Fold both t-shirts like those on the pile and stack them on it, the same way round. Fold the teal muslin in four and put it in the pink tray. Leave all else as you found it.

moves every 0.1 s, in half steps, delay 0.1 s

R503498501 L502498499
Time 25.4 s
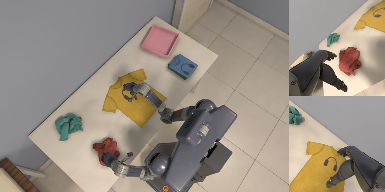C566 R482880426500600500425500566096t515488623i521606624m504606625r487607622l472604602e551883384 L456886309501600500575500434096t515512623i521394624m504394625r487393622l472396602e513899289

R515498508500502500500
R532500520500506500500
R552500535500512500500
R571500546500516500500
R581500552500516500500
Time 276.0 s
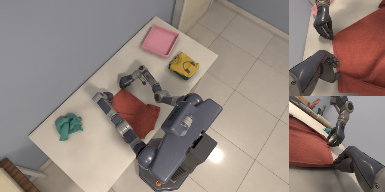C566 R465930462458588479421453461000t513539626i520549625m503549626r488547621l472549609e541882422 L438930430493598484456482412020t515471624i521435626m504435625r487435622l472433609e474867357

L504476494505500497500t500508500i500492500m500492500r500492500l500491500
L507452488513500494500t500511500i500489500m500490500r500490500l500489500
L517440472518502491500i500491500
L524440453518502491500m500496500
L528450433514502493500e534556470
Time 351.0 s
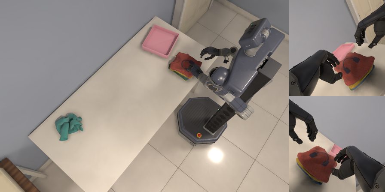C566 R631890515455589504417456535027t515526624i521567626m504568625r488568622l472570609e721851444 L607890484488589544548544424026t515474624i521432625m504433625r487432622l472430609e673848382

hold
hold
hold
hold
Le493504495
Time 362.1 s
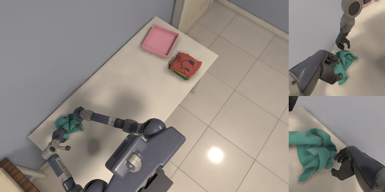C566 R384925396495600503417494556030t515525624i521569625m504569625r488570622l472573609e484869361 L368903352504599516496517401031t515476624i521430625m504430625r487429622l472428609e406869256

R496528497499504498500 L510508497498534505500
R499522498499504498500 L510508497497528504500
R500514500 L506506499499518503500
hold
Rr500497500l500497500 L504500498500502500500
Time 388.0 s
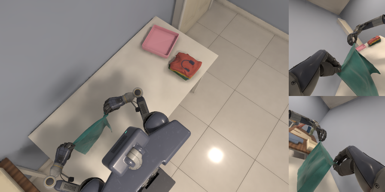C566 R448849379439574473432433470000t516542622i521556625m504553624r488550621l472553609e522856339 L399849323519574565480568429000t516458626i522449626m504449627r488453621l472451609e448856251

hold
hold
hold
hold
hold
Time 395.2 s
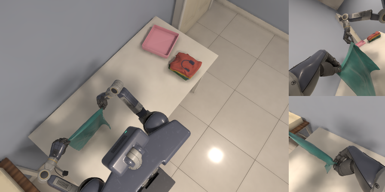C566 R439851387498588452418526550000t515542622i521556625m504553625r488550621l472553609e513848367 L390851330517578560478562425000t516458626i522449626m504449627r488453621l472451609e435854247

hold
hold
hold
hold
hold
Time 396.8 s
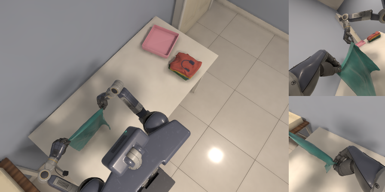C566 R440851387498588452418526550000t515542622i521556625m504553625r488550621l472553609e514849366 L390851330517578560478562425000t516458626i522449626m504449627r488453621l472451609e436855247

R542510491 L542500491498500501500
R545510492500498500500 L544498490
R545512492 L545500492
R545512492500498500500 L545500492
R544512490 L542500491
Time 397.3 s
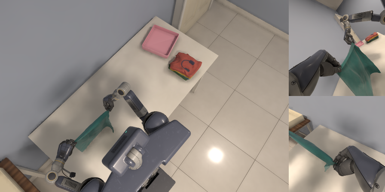C566 R451854385498588452417525549000t515542622i521556625m504553625r488550621l472553609e519852359 L401852327517579559478562424000t516458626i522449626m504449627r488453621l472451609e448856251

R542512491500498500500 L544500490
R544512490 L544500490
R545510492499498498500 L544500490
R543510493 L542500491
R534508492502498499500 L534500492
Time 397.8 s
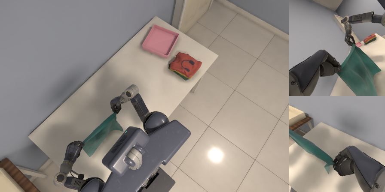C566 R463858383499588452416526548000t515542622i521556625m504554625r488550621l472553609e522855349 L413852325517579560478562424000t516458626i522449626m504449627r488453621l472451609e463855258

R522506494 L522500494
R512502497500498500500 L511500495
R504500498
hold
hold
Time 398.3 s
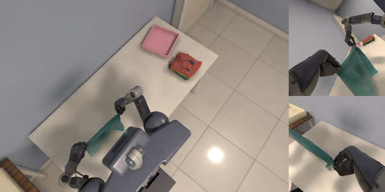C566 R468859382499588452416525547000t515542622i521556625m504554625r488550621l472553609e523856345 L418852324517579559478562424000t516458626i522449626m504449627r488453621l472451609e470854261

hold
hold
hold
hold
hold
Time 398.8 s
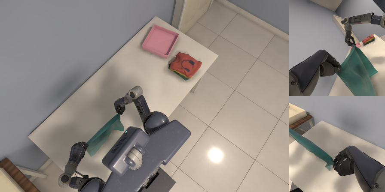C566 R468859382500588452416525547000t515542622i521556625m504554625r488550621l472553609e523856345 L418852324517579559478562424000t516458626i522449626m504449627r488453621l472451609e469854261

hold
hold
hold
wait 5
R497504495 L497504495
R493512490 L494512492
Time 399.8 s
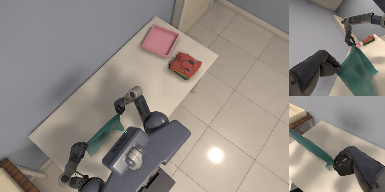C566 R468860382500588452416525547000t515542622i521556625m504554625r488550621l472553609e523856345 L418852324517579559478562424000t516458626i522449626m504449627r488453621l472451609e469854261

R489518487 L488520488
R484522485 L484524485
R481522485 L481522483
R480520485 L479522484
R480518485 L477522484
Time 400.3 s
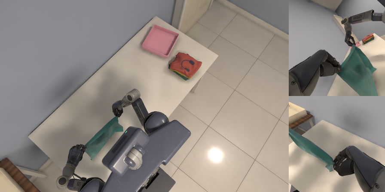C566 R463865379500588452416526547000t515542622i521556625m504554625r488550621l472553609e523856340 L414858321517579559478562425000t516458626i522449626m504449627r488453621l472451609e468854261

R477518484 L477518484
R475516485 L475516485
R476514487 L473516486
R474512488 L473514486
R472512489 L472512487
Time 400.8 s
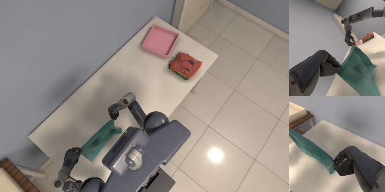C566 R456870375500588452416526547000t515542622i521556625m504554625r488550621l472553609e523856338 L406863318517579559478562424000t516458626i522449626m504449627r488453621l472451609e462856258

R471510490 L471512490
R471510490 L471512490
R471508492 L471508490
R471506492 L471506492
R477504493 L477504493
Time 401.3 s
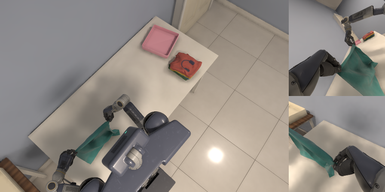C566 R448873373500588452416526547000t515542622i521556625m504554625r488550621l472553609e522856340 L398866315517579559478562424000t516458626i522449626m504449627r488453621l472451609e453857254

R485502496 L484502494
R495500498
hold
hold
hold
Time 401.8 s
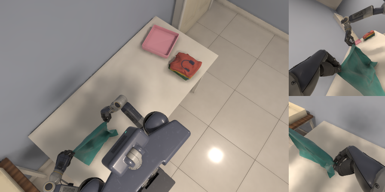C566 R444874372500588452416526547000t515542622i521556625m504554625r488550621l472553609e522856342 L395867315517579559478562424000t516458626i522449626m504449627r488453621l472451609e450857253

hold
hold
hold
hold
hold
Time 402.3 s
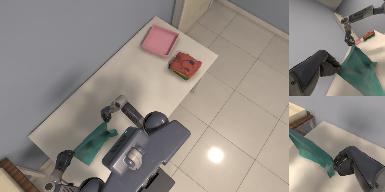C566 R444874372500588452416526547000t515542622i521556625m504554625r488550621l472553609e522856342 L395867315517579559478562424000t516458626i522449626m504449627r488453621l472451609e450857253

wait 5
R498492501 L498492501
R495484503 L494482501
R491476504 L490474503
R487472506 L487470506
R482472509e490490545 L483470511
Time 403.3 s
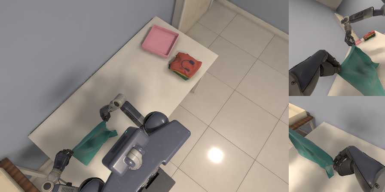C566 R443870373500588452416526547000t515542622i521556625m504554625r488550621l472553609e521856345 L393863315517579559478562424000t516458626i522449626m504449627r488453621l472451609e447856252

R481474511 L481474511e465494479
R479482517 L478482515
R476488520 L476488518
R475492521 L475492521
R475496521 L475496521
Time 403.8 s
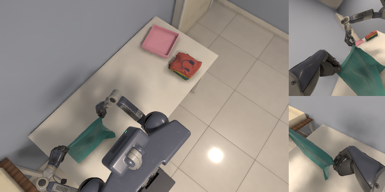C566 R436865378500588452416526547000t515542622i521556625m504554625r488550621l472553609e517853356 L386858320517579559478562424000t516458626i522449626m504449627r488453621l472451609e438855247

R476498523 L475498521
R476498523 L475498521
R476500523 L475498521
R477504522502500504500 L475502521
R478510519 L476510520
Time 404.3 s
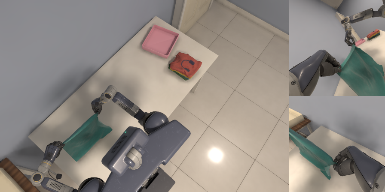C566 R429865384500588452416526547000t515542622i521556625m504554625r488550621l472553609e513850364 L379858327518579559478562424000t516458626i522449626m504449627r488453621l472451609e428853246

R480514519502500504500 L480516519
R482518518503500505500 L481520516
R485520516504502505500 L483522515
R490518511 L489518510
R494512505501500502500 L494512505
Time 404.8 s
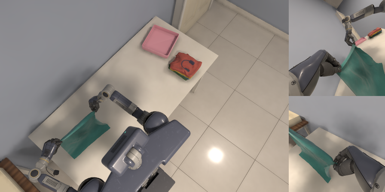C566 R423870390497589454415522548000t515542622i521556625m504554625r488550621l472553609e511848366 L373863332517579559478562424000t516458626i522449626m504449627r488453621l472451609e422850247

R497504504 L497506504
R501500502501500502500
hold
L503498496
hold
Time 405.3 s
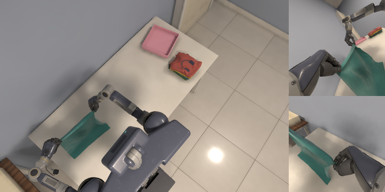C566 R422871390496589454415521548000t515542622i521556625m504554625r488550621l472553609e511848367 L372865333517579559478562424000t516458626i522449626m504449627r488453621l472451609e421850248

hold
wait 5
Re499504507 L502496499e494504496
R504496498e498508510 Le492510497
Re496514511 Le493516499
R502498499e493518512 Le493522499
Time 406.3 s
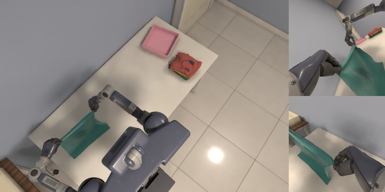C566 R422871390496589454415521548000t515542622i521556625m504554625r488550621l472553609e511849367 L372865332517579559478562424000t516458626i522449626m504449627r488453621l472451609e420851247

Re492522515 Le490526498
Re490524516 Le490528498
Re490526516 Le488530499
Re489526519 Le486532498
Re489526519 Le486534498
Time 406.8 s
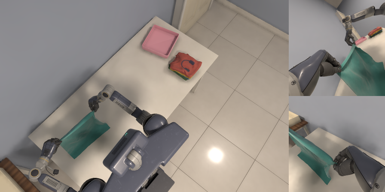C566 R422871390496589454415521548000t515542622i521556625m504554625r488550621l472553609e509856370 L372864333517579559478562424000t516458626i522449626m504449627r488453621l472451609e418859247

Re487526520 Le486532498
Re487524520 Le484532499
Re487524520 Le484532499
Re487524520 L504498498e484530499
Re488522517 Le484528499
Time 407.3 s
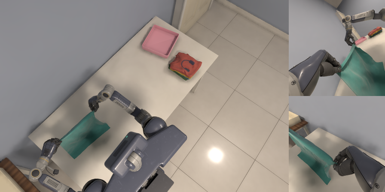C566 R422871390496589454415520548000t515542622i521556625m504554625r488550621l472553609e506863375 L372865333517579559478562424000t516458626i522449626m504449627r488453621l472451609e415868246

Re489518514 Le484522499
Re491514513 L502500499e487518500
R502500499e494510510 Le489514501
Re496506506
hold
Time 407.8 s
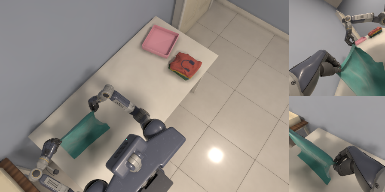C566 R422871390496589454415521548000t515542622i521556625m504554625r488550621l472553609e504868379 L372865333517579559478562424000t516458626i522449626m504449627r488453621l472451609e412874246

hold
hold
hold
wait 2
R497504504 L496504502
R493510508 L490510507498500501500
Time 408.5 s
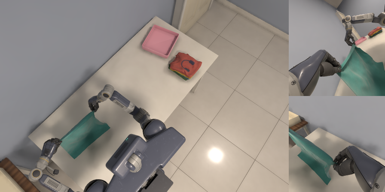C566 R422871390496589454415521548000t515542622i521556625m504554625r488550621l472553609e504868379 L372865333517579559478562424000t516458626i522449626m504449627r488453621l472451609e411875246

R486514513 L484518512496500502500
R481518516 L478522515495500503500
R479518517 L478524515494500501500
R481518516 L478522515494500501500
R481518516 L478522515495500503500
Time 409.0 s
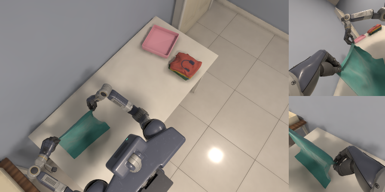C566 R417875394496589454415521548000t515542622i521556625m504554625r488550621l472553609e502867380 L367870336517581556478559422000t516458626i522449626m504449627r488453621l472451609e408872248

R481520516 L477522513
R481520516500500500500 L478524515496500502500
R479518517 L478524515495500503500
R479518517 L478522515495500503500
R481518516 L477522513495498503500
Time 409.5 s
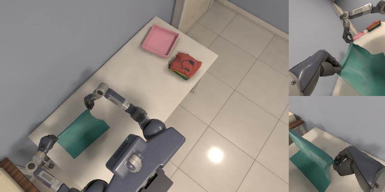C566 R411881399496589454415521548000t515542622i521556625m504554625r488550621l472553609e499865381 L361877340516584552476555420000t516458626i522449626m504449627r488453621l472451609e403869251

R481518516 L478522515495498503500
R481518516 L478524515495500503500
R480518514 L478524515495500503500
R479518517 L478522515495500503500
R479518517 L478522515495500503500
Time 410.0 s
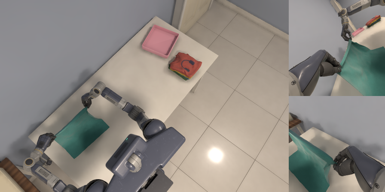C566 R405886403496589454415521548000t515542622i521556625m504554625r488550621l472553609e495863382 L354884345514586548475550417000t516458626i522449626m504449627r488453621l472451609e398865256

R480518514 L478524515495498503500
R481516516 L479524512495498503500
R481516516 L481522511495500503500
R486514511 L485516510495500503500
R493508508 L488510508
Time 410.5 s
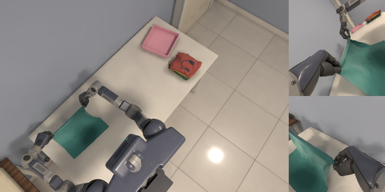C566 R399892408496589454415521547000t515542622i521556625m504554625r488550621l472553609e490859383 L348891349513589544475546415000t516458626i522449626m504449627r488453621l472451609e394860262

R497502504
hold
hold
hold
R504500500
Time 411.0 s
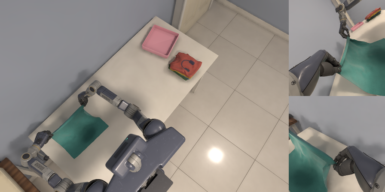C566 R397893409496589454415521548000t515542622i521556625m504554625r488550621l472553609e489858383 L346893350512590543474544414000t516458626i522449626m504449627r488453621l472451609e392859263

hold
hold
hold
hold
R509502496504504498500 L509502496498500501500
R516504492507508497500 L514506493496500500500
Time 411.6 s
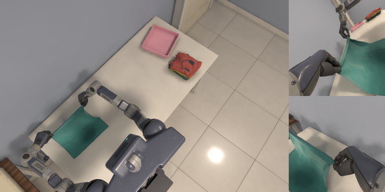C566 R397893409496589454415521548000t515542622i521556625m504554625r488550621l472553609e489858383 L346893350512590543474544414000t516458626i522449626m504449627r488453621l472451609e393859263

R524508486513514496500 L521510488496500500500
R529512482517516494500 L526510485496500502500e510516480
R531514481516518492500 L528514484495500503500
R527514482516518492500 L526514485495500503500
R527516482517516494500 L526516485494500501500
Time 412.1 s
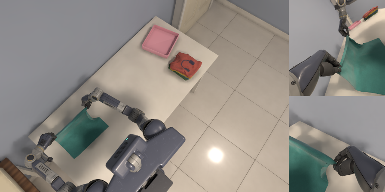C566 R404897405496594467424518563000t516542622i521556625m504554625r488550621l472553609e495866379 L352896347511592538474540412000t516458626i522449626m504449627r488453621l472451609e396863259

R527518482517516494500 L526518485494500501500
R527518482516518492500e519518484 L526518485495500503500
R526518481516518492500 L526518485495500503500
R526518481515518495500 L525520483494498501500
R526520481512518497500 L524520482494498501500
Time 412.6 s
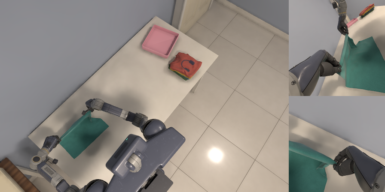C566 R410902401498599483437511577000t516542622i521556625m504554625r488550621l472553609e501873373 L358902343509594534474535410000t516458626i522449626m504449627r488453621l472451609e401868254

R526522481509518496500 L526522481494498501500
R526524481509520496500 L525522483495498503500
R526524481507520497500 L523524484495498503500
R525526483507518497500 L524524482494498501500
R525526483507518497500 L524524482496498500500
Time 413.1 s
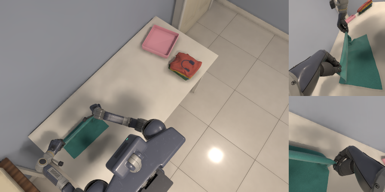C566 R417908396498600492453506588000t516542622i521556625m504554625r488550621l472553609e505878365 L365909338508595529475530408000t516457626i522448626m504449627r488453621l472451609e408873251

R523526482506518499500 L523524482496498502500
R523526482508518498500 L521526483495496503500
R523526482507518497500 L522524485494496501500
R518520487505514497500 L516520488e514506491
R512514492504510498500 L511514490496500502500
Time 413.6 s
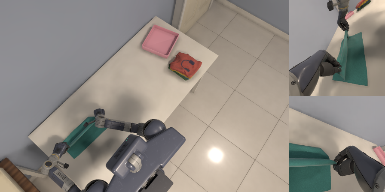C566 R422916391500600499468501595000t516542623i521556625m504553624r488550621l472553609e508881358 L370916333506597525478526406000t516457626i522448626m504449627r488453621l472451609e416878248

R507508497
hold
L502498499
hold
hold
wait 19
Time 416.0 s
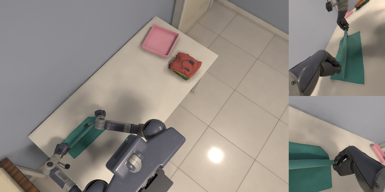C566 R423917391501600500471500596000t516542623i521556625m504553624r488550621l472553609e508882357 L371917333506597523477524406000t516457626i522448626m504449627r488453621l472451609e417878247

hold
R498488501502498499500 L498488501502498499500
R494478505503498496500 L495478503504496500500
R488470508504496494500 L489468505504496500500
R485462510505494491500 L486462507506494499500
R481460511505494491500 L483460511506494499500
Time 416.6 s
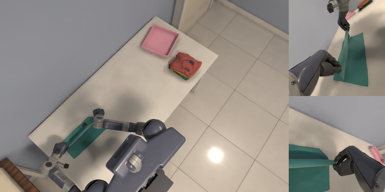C566 R421912392504600502469499595000t516542623i521556625m504553624r488550621l472553609e505880360 L369912334506596526480527406000t516457626i522448626m504449627r488453621l472451609e417878247

R480462514505494491500 L481460511506494499500
R478464515505494491500 L480462514508494498500
R477464518506494490500e462470532 L478464515508494498500
R476468518506494490500 L477468516509492500500
R473472522506494490500 L475472517509492500500
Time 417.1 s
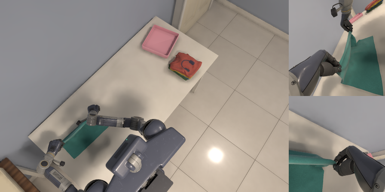C566 R415902397513599508463497593000t516542623i521556625m504553624r488550621l472553609e496874367 L363902338505594534486534407000t517457626i522448626m504449627r488453621l472451609e412876248

R470478521508492489500 L472478520509490500500
R468482522511490490500 L471482523509490500500
R467486525514488491500 L469486524509488500500
R467488525514490491500 L469486524509488500500
R467490525514490491500 L469488524509488500500
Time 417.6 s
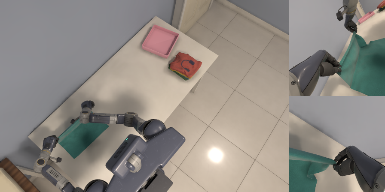C566 R406897403522596518455493589000t516542623i521556625m504553624r488550621l472553609e486866372 L355897345502591542495542409000t517457626i522448626m504449627r488453621l472451609e408874252

R467492525513490494500 L467490525510488502500e482488513
R468494526513490494500 L468492526510490502500
R470496526513490494500 L469494524509490500500
R476498520509492496500 L476496520506492499500
R485500514505494497500 L484498512503494501500
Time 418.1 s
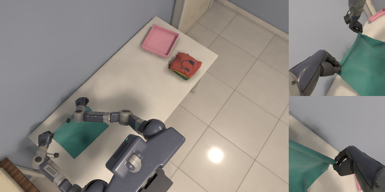C566 R397895411527591531447487584000t516542623i521556625m504553624r488550621l472553609e478859373 L346896352498587549504549413000t517457626i522448626m504449627r488453621l472451609e404871256

R495500507 L494498505501496502500
hold
hold
hold
hold
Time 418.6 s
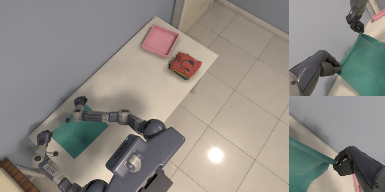C566 R395895412527591533445486582000t516542623i521556625m504553624r488550621l472553609e476857373 L344895354497587550506550413000t517457626i522448626m504449627r488453621l472451609e404870257

hold
R511500495497502499500 L510498493498502501500
R521500488496504500500 L518498487496504500500
R527500482494506501500 L525500479496504500500
R532502480491506500500 L529500477494506501500
R535504476489506501500 L533502475491508500500
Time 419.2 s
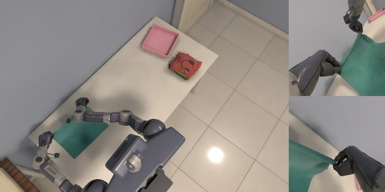C566 R399896409528592528448490585000t516542623i521556625m504553624r488550621l472553609e478859373 L348896350498588547503547412000t517457626i522448626m504449627r488453621l472451609e405872255

R535506476487508502500 L531504476491508500500
R534508479487508502500e517512503 L531506476489508501500
R533508477489508501500 L531508476488508499500
R533508477489508501500 L531508476491508500500
R533510477490510503500 L531510476491508500500
